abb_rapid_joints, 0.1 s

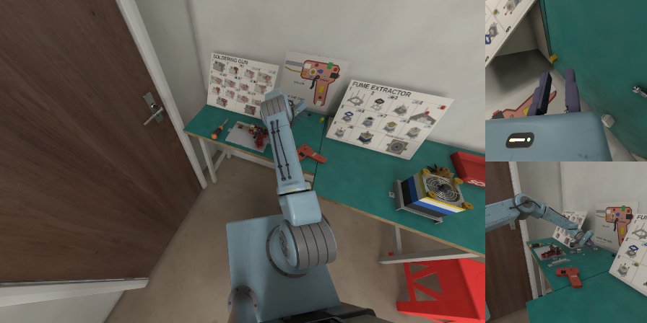R joints -1 71 -28 57 -50 71 -3, 695 -273 61, -16 -78 -61, 7 61 -79, 23. Torso joints 511. Head -9 55. Camera 11 174 688, 57 -9 -82, -15 -99 0
MoveAbsJ [-0.9,71.1,-27.5,57.2,-50.4,71.1,-3.3], vmax, fine, tool0;
g_MoveTo 23.3;
Set_torso [511.0];
Set_head [-8.5,55.0];

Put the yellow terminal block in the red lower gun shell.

MoveAbsJ [-0.7,71.0,-28.6,61.2,-55.9,62.4,-10.5], vmax, fine, tool0;
